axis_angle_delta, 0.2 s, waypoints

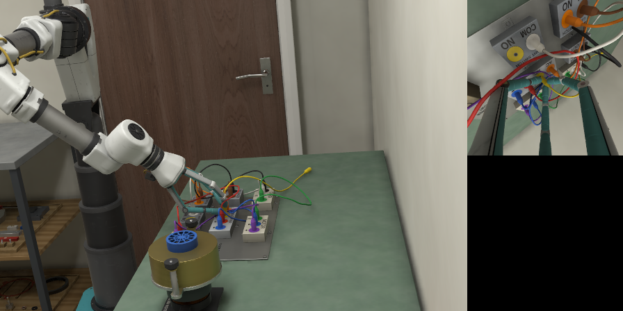R 424 -491 56, 66 21 -72, 64 33 69, 12, tips 0 -15 200, 9 6 198, -9 6 199. Base. Camera 516 -1955 664, -3 95 -31, 99 0 -11

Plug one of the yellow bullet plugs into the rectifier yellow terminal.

position: -0.1 -0.2 -0.3; rotation: 0.02 0.00 1.00 3.0; gripper: 0.0; thumb: 0.0 0.0 0.0; index: -0.9 -0.3 -0.3; middle: 0.9 -0.4 -0.3
